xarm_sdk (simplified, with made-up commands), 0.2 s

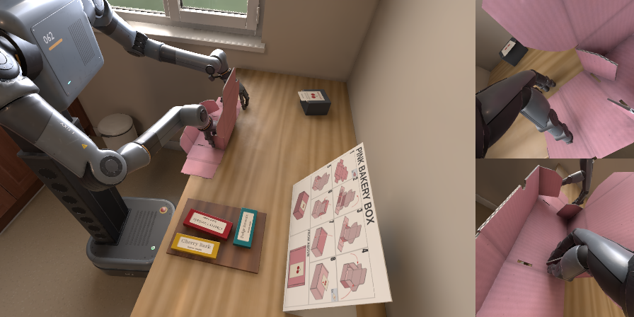R 481 103 868, 10 -12 -99, 45 89 -6, 0, tips 16 35 124, 24 49 122, 6 50 124, -13 51 120. L 546 386 872, -10 2 -99, -97 20 10, 96, tips 17 13 122, 29 -106 123, 6 -107 124, -18 -107 121. Base. Camera 587 -649 1605, 0 67 -74, 100 4 3
right.set_servo_cartesian([481.5, 102.6, 868.4, -176.5, 8.5, 153.8])
right.set_gripper_position(0)
right.move_thumb(16.1, 35.2, 123.5)
right.move_index(23.7, 49.5, 122.4)
right.move_middle(5.6, 50.1, 124.2)
right.move_ring(-13.0, 51.4, 120.5)
left.set_servo_cartesian([545.9, 386.1, 872.1, 174.0, -0.1, -101.8])
left.set_gripper_position(850)
left.move_thumb(17.3, 12.8, 121.8)
left.move_index(29.1, -106.1, 123.5)
left.move_middle(5.6, -107.1, 124.5)
left.move_ring(-18.0, -107.2, 121.1)
base.move(0.0, 0.0, 0.0)

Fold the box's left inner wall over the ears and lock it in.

right.set_servo_cartesian([482.7, 100.5, 857.9, -176.1, 8.3, 153.8])
right.move_thumb(17.8, 49.6, 119.7)
right.move_index(24.0, 47.9, 122.1)
right.move_middle(5.6, 47.2, 123.1)
right.move_ring(-13.1, 51.2, 120.4)
left.set_servo_cartesian([548.5, 386.2, 868.1, 173.8, -0.2, -101.8])
left.move_thumb(17.2, 12.8, 121.8)
left.move_index(29.1, -105.7, 123.8)
left.move_middle(5.6, -107.4, 124.5)
left.move_ring(-18.1, -107.8, 121.4)
